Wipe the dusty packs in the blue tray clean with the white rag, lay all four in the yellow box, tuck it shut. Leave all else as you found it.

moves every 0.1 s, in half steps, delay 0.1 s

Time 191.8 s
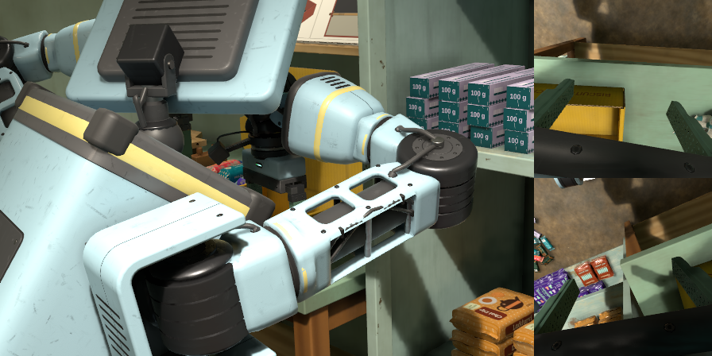C516 R496605540499600500448499585110e547569484 L450589604499600500449499586110e374542609

hold
R500496500 L500496500
R500488500e498496502 L500488500e498488500
R498476500e496488501 L498476500e498476498
R498466500e494478501 L498466500e496464497
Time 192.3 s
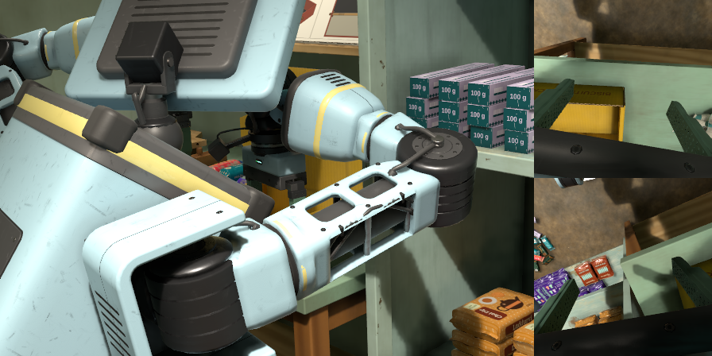C516 R496602540499600500448499585110e547569484 L450587604499600500449499586110e374541609

R500456500e494470499 L500456500e499456496
R500448500e492462499 L500448500e499452492
R500456498500500498500e494466499 L500456500500500500500e499458494
R500462500e494468499 L500462500e499460496
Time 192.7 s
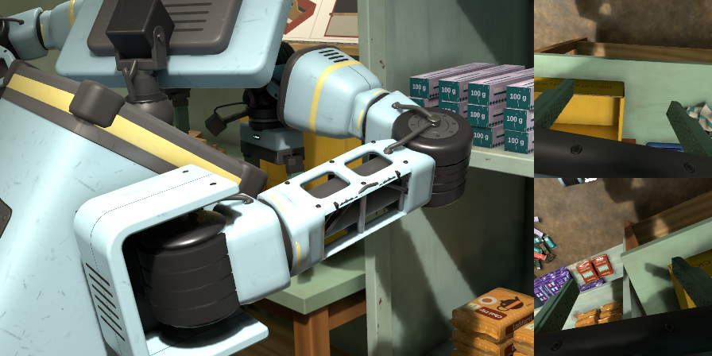C516 R496592540500600501448499585110e545562484 L450577604499600500449499586110e374532608

R500464500e494468497 L500462500e498460498
R500460500e494464497 L500460500e499458496
R500460500e497464495 L500462500e499460496
R500464500e496466497 L500464500500500498500e498462498
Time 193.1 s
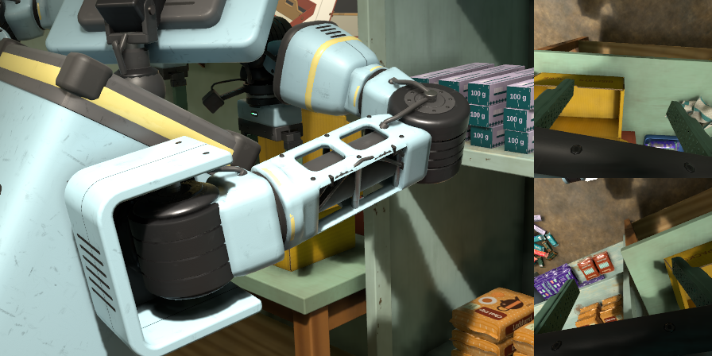C516 R496584540500600501448499585110e544555484 L450568604500600500449499586110e373523607

R500460500e497464495 L500460500e498458498
R500454500e495458495 L500454500e501452496
R500454500e495456495 L500454500e501450494
R500458500e495458495 L500458500e501452496
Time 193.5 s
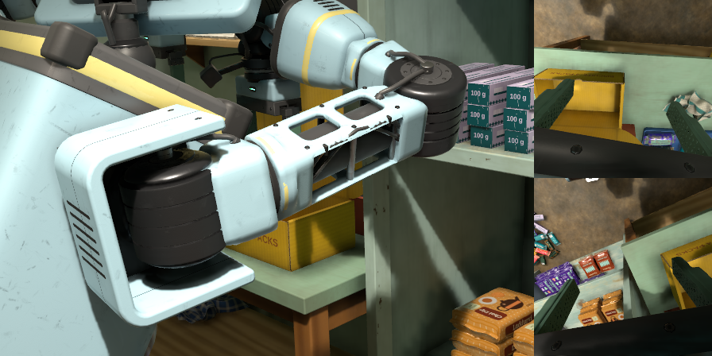C516 R496575540500600501448499585110e543546483 L450559604500600500449500586110e373514606

R502456500e495456493 L500456500e501452496
R502456500e495456493 L500456500e501452496
R500460500e493458493 L500458500e501452496
R500458500e493458493 L500458500e501450496
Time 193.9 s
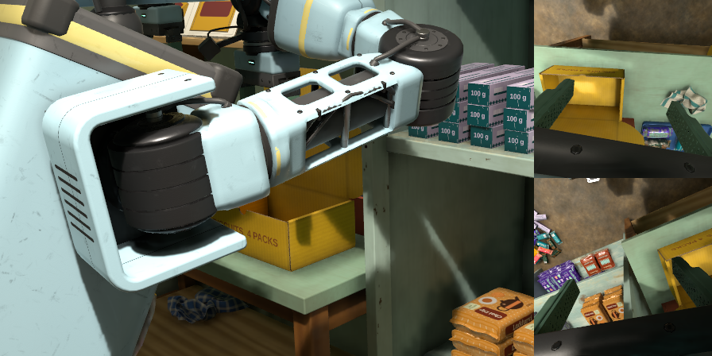C516 R496565540500600501448500585110e542537482 L450549604500600500449500586110e373503605

R500460500e493458493 L500460500e501448496
R500466500e491460491 L500468500e500448498
R500480500e493470491 L502478500500500502500e502458500
R500494500500500502500 Le506476501
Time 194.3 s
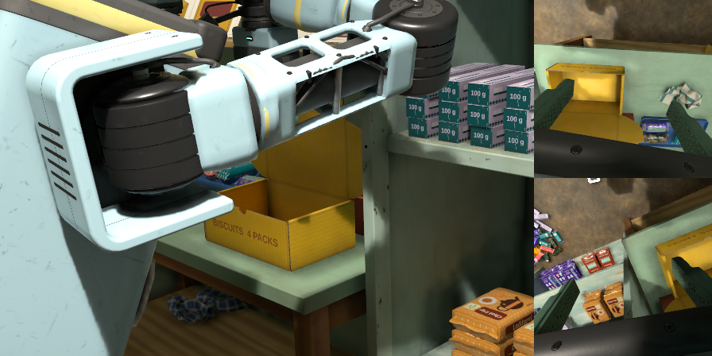C516 R496557540500600501448499585110e540527481 L450541604500600500449500586110e373492605

L502500502
hold
R500496500 L500498500
hold
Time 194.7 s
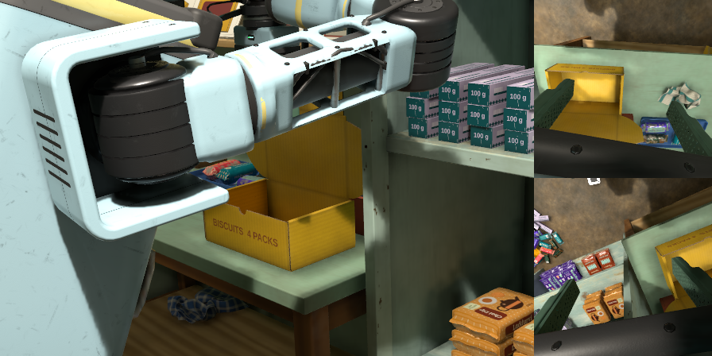C516 R496557540499600501448499585110e540526480 L450542605499600500449499586110e374489605

R500498500
R512500486500502498495e509492483 L495514507500498498500
R534502461500504498500e526476447 L485542518503492496500
R552504439501508496494e535456416 L480568527505488495500
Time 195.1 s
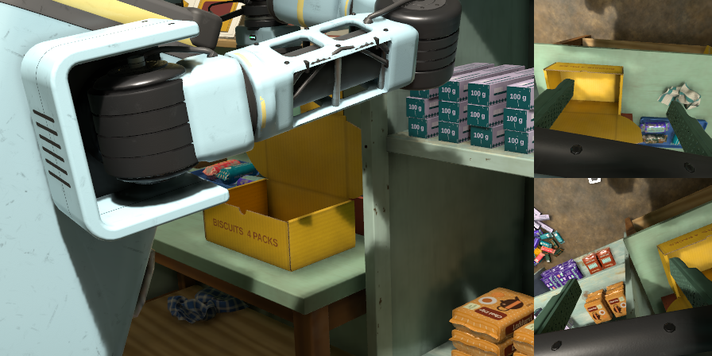C516 R498557538500600501449499586105e540525478 L449544606500600501448500585110e373490605

R560504426503510494500e531444400 L477578533505486495500
R564504423503510494494e529454389 L475582535505484493500
R566506421501508496500e526486397 L473586534507484493500
R564506423501508496494e521504402 L475584535507484493500
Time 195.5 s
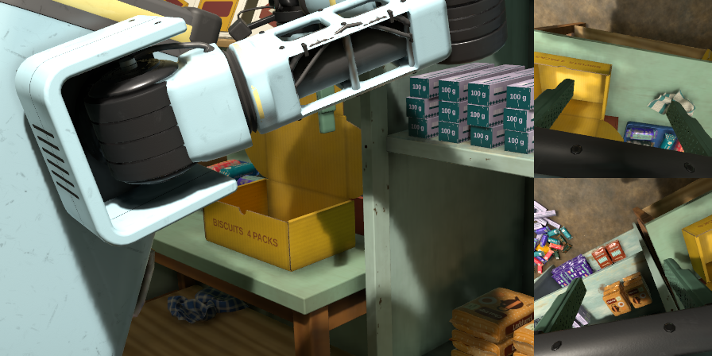C516 R511559522504600502455500589093e547516457 L444562613505600504438500579110e366504610

R566506421501510494500 L474584537505484493500
R566504421501510494495 L472584536507484493500
R565506421501510496500 L473584534507486495500
R564508423501510494493 L475576533505486495500
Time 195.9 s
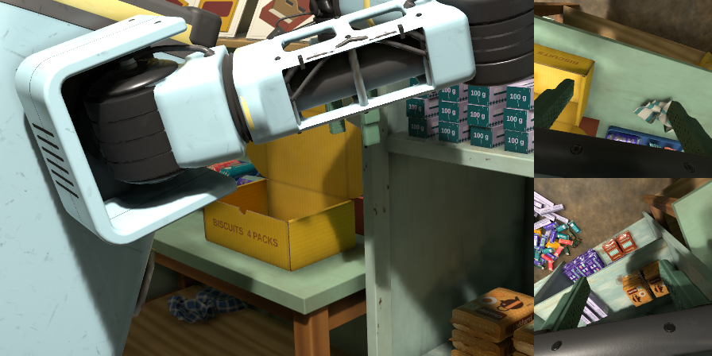C516 R526560505508600503461500592082e551518435 L439581621509599510429500571110e359510608

R566508423501510494500 L480562527505488495500
R564506423501510494495 L485540518505492497500
R565506421501508494500e477516408 L493516507
R565506421501508494494e471512411
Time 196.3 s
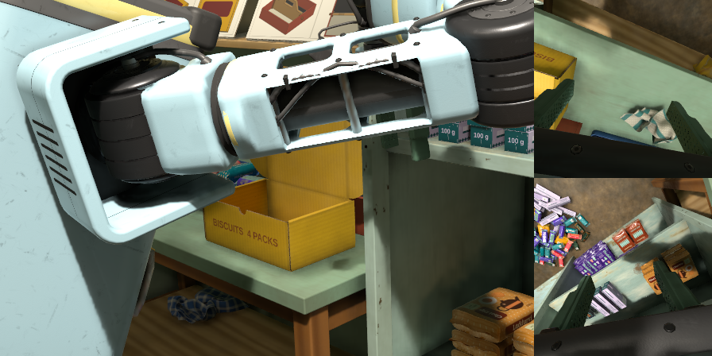C516 R540562488512599504468500595070e549523414 L435592626511598513424500565110e358509607

R565506421501510496500
R559506428501510496496
R547508442501508496500
R532502462
